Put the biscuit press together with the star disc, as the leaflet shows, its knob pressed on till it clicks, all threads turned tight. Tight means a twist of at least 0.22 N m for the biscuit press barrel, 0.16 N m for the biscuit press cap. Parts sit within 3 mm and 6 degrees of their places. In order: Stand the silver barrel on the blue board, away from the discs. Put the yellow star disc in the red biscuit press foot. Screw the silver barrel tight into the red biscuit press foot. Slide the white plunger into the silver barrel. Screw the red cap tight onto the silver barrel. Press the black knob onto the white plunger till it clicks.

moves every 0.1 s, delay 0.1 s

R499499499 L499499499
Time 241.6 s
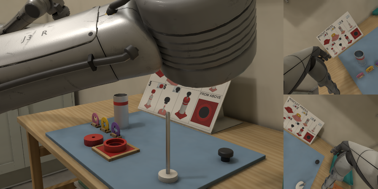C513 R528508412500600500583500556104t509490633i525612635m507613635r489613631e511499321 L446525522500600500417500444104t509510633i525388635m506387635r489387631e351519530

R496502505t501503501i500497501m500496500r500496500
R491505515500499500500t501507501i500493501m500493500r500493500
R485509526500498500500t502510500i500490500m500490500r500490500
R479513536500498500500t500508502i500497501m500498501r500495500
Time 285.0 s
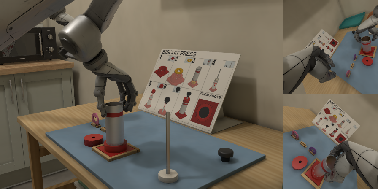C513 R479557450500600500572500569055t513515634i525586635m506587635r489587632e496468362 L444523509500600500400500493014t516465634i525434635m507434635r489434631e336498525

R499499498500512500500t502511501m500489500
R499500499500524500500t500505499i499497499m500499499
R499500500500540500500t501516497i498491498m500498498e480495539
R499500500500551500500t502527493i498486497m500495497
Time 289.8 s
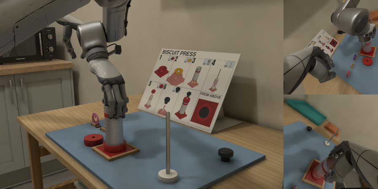C513 R479558450499600500559500419059t512513634i525589635m506588635r489589632e481474396 L444523509500600500400500493014t516465634i525434635m507434635r489434631e336498525

R500498498501445499500
R500498498501445500500e510483471
R499498498501446500500
R499499498501446500500
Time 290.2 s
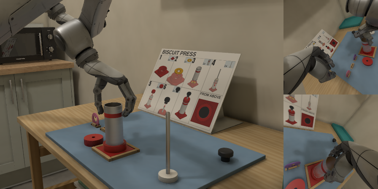C513 R479557450500600499599500488059t512513634i525589635m506588635r489589632e483466386 L445523509500600500400500493014t516465634i525434635m507434635r489434631e336498525

R499500498500446500500
R500499498500446500500e526506453
R500499498501458500500
R500499498502479501500
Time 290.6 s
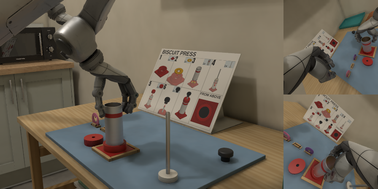C513 R479557450501600499579500562059t512513634i525589635m506588635r489589632e493465368 L445523509500600500400500493014t516465634i525434635m507434635r489434631e336498525

hold
hold
hold
R500499498
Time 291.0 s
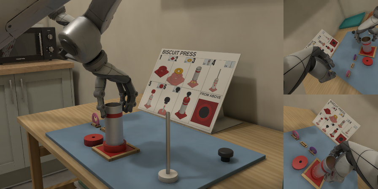C513 R479557450500600500571500570059t512513634i525589635m506588635r489589632e496467362 L444523509500600500400500493014t516465634i525434635m507434635r489434631e336498525

Rt500502500i500498500m500498500r500498500
R500499498500502500500t501505500i500495500m500495500r500495500
R499500498500504500500t501508500i500492500m500491500r500491500
R499500499500509500500t502510500i500490500m500490500r500490500
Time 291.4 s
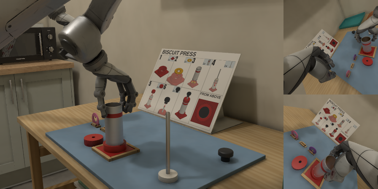C513 R479557450500600500573500568053t513516634i525585636m506585635r489585632e496467362 L445523509500600500400500493014t516465634i525434635m507434635r489434631e336498525

R500499499500517500500t500502500i500499500m500499500r500494500
R500499499500531500500t500511498i499494499m500499499
R499500500500544500500t502522495i499489498m500496498e477495542
R499500500499550500500t502528493i499485497m500493498
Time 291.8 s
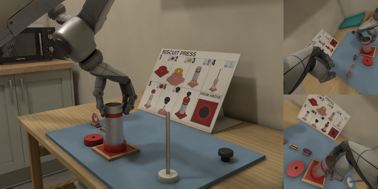C513 R479558450499600500592500540045t514520634i525582636m506581635r489578632e492466369 L444523509500600500400500493014t516465634i525434635m507434635r489434631e336498525

R499499500499551499500t502526494
R500500500499551499500t502527493i498481496m500490498r500497500
R500500500500551500500t502527493
R500500499500552500500t502527493e490518529
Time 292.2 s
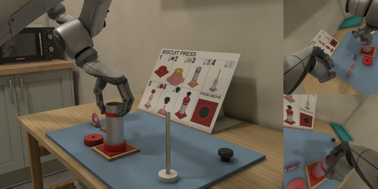C513 R479557450500600500594500466043t514522634i526582636m506580635r489576632e483467386 L444523509500600500400500493014t516465634i525434635m507434635r489434631e336498525

R501500499500552500500t502527493
R501500500500552500500t502528493m500492498
R501500499500551500500t502528493
R501501498500551500500t502528493
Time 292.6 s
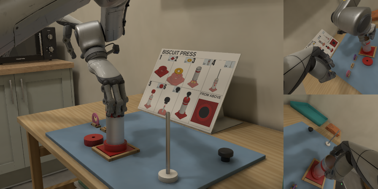C513 R479557450500600500545500411043t514522634i526582636m506580635r489575632e481475396 L444523509500600500400500493014t516465634i525434635m507434635r489434631e336498525

R501501499500551500500t502528492e510522504
R501501499500552500500t502528492
R502501498500552501500t502528492
R502500498501552501500t502528493
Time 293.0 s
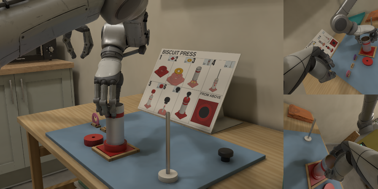C513 R479558450501600500471500404043t514522634i526582636m506580635r489575632e485483397 L444523509500600500400500493014t516465634i525434635m507434635r489434631e336497525

R502500497501550500500t502527493e521508477
R501501497500541500500t502527493
R501500498500531501500t502528493
R501500499501525501500t502528493
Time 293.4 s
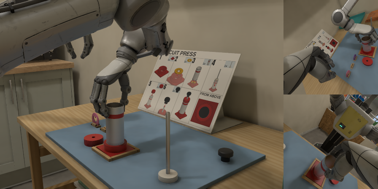C513 R479558450501600499419500441043t514522634i525582636m506580635r489575632e494486388 L444523509500600500400500493014t516465634i525434635m507434635r489434631e336498525

R501500498501524500500t502528493
R501500497501525500500t502528493
R500500497501525500500t502528493e509496481
R500500498501524500500t502528492
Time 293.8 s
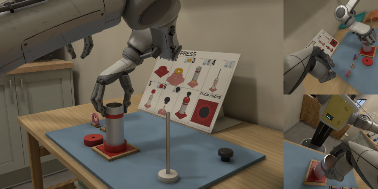C513 R479558450500600499404500474043t514522634i525582635m506580635r489575632e498486380 L444523509500600500400500493014t516465634i525434635m507434635r489434631e336498525

R500501498501523500500t502528492
R501501498501518501500t502528492
R501500497501512500500t502528493
R500500498501509500500t502528493
